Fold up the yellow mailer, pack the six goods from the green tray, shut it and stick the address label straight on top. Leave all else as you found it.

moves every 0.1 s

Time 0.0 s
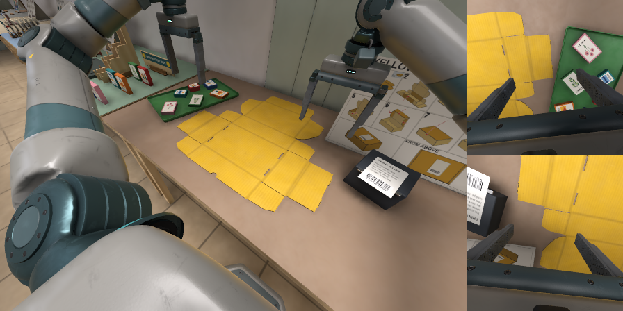C547 R568574351500600500420500560128e612542287 L460560403500600500420500560128e397530358 E537547

R500499498 L500499498
R500498499 L500497499
R500495499e498496501 L500495499e502496501
R500490499e499492501 L500490499e502491501
R500485498e499487501 L501485498e501486501
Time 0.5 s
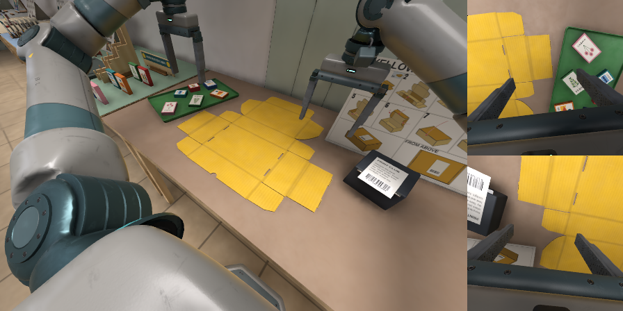C547 R568574351500600500420500560128e612541287 L460560403500600500420500560128e398529358 E537547

R500480498e499482501 L501480498e501481501
R500476498e499477501 L500476498e501477501
R500472499e499473501 L500471498e502473501
R500467499e498470501 L500467498e503471501
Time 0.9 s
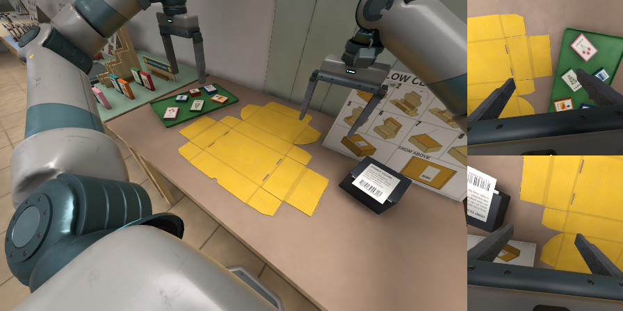C547 R568574351500600500420500560128e612542287 L460560403500600500420500560128e397530358 E537547

R500468498e498471501 L500467498e503472502
R500469498e498472501 L500468499e503472502
R500470498e498472501 L500469499e502472501
R500472499e498474501 L500472499e502473501
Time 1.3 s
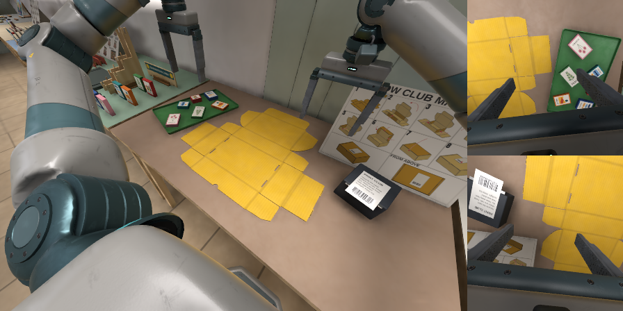C547 R568573351500600500420500560128e612541287 L460559403500600500420500560128e398529358 E537547

R500472499e498474501 L500472498e502474501
R500474498e499475501 L500473498e502475501
R500474498e499476501 L500474498e502475501
R501475498e499477501 L500475498e502476501
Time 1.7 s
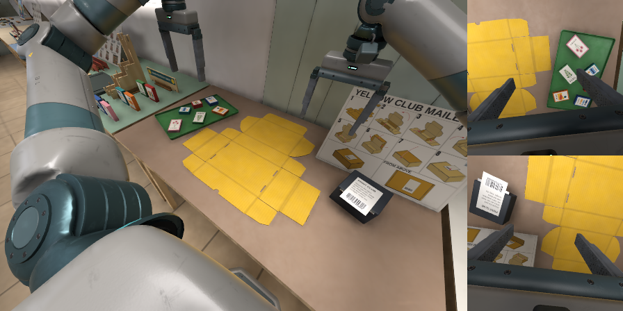C547 R568572351500600500420500560128e611541287 L460558402500600500420500560128e398529358 E537547

R501477498e499478501 L501476498e501477501
R500475499e499476501 L501474498e502475501
R500474499e498475501 L500474499e502475501
R500475498e498476501 L500475498e502477501
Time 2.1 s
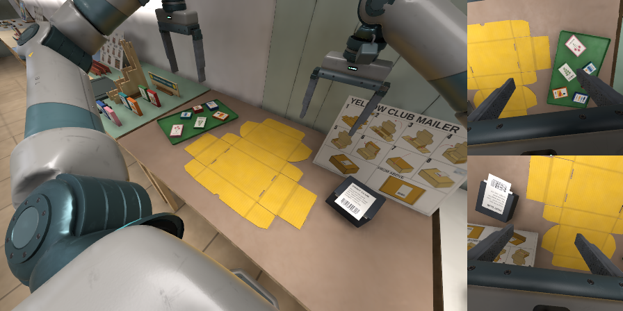C547 R568573351500600500420500560128e611540287 L460558402500600500420500560128e398528358 E537547

R500477498e498479501 L500477498e502479501
R500479498e499481501 L500478498e502480502
R500476498e498478501 L500475499e502477502
R500475498e499476501 L500474499e501475501
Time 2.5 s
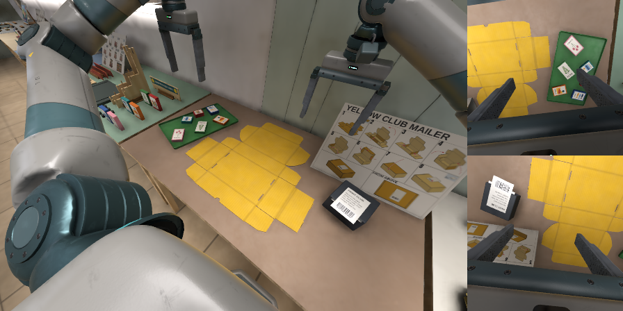C547 R568573351500600500420500560128e611541287 L460558402500600500420500560128e398529358 E537547

R500472498e498473501 L500472498e502473501
R500475498e499476501 L500475498e501475501
R500473498e498474501 L501473498e502474501
R500474499e498475501 L501474498e502475501
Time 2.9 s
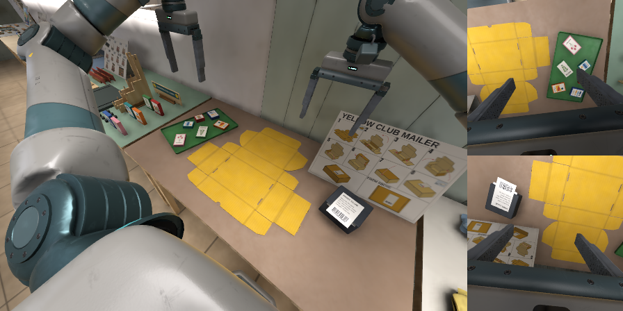C547 R568573351500600500420500560128e612541287 L460558402500600500420500560128e398529358 E537547

R500474499e498476501 L501474498e502476501
R500475498e498477501 L500474498e502477501
R500478498e499479501 L500477498e501478501
R500476498e499477501 L500475498e502476501
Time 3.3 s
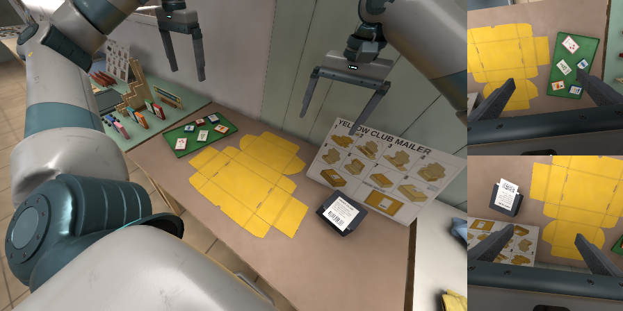C547 R568572351500600500420500560128e611541287 L460558402500600500420500560128e398529358 E537547

R501476498e498477501 L500475498e502476502
R501474498e498475501 L500474498e502475501
R500476498e498478501 L500476498e502477501
R500478498e498479501 L500478498e502479501
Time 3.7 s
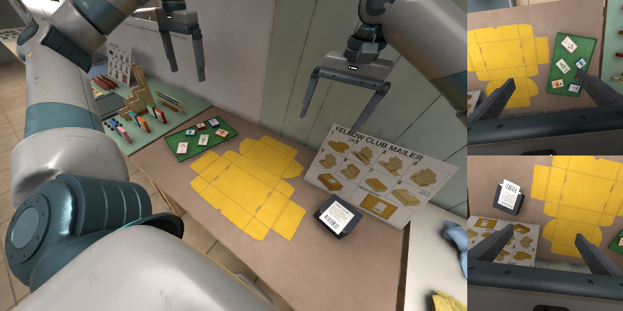C547 R568572351500600500420500560128e612541287 L460558402500600500420500560128e398529358 E537547

R500479498e498481502 L500479498e502481502
R500480498e499480501 L501479498e501479502
R500481498e499480501 L501481498e500478501
R500485498e499484501 L500485498e500482501
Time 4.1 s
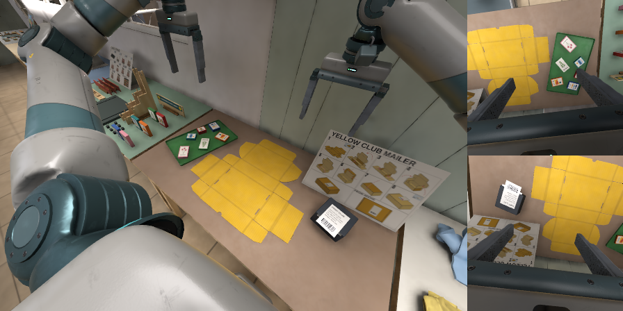C547 R568574351500600500420500560128e612542287 L460559402500600500420500560128e398530358 E537547

R500490498 L500490498e501489501
hold
hold
hold
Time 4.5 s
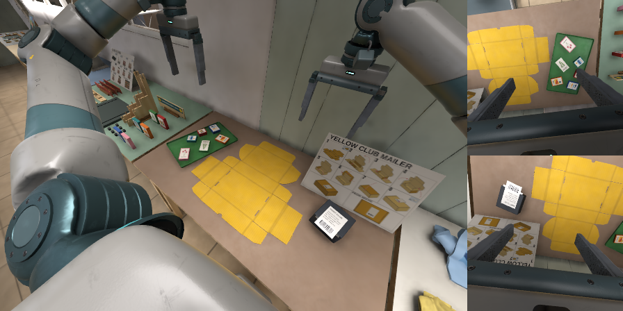C547 R568575351500600500420500560128e612543287 L460561402500600500420500560128e397530358 E537547

B500501500
B499507499
R500498498 B498516499
B497525498
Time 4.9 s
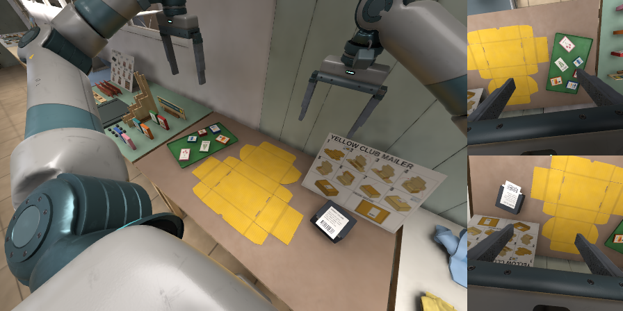C547 R567575351500600500420500560128e610543288 L459560403500600500420500560128e396530359 E537547

B496534497
B495542496
B495548496
B494552496
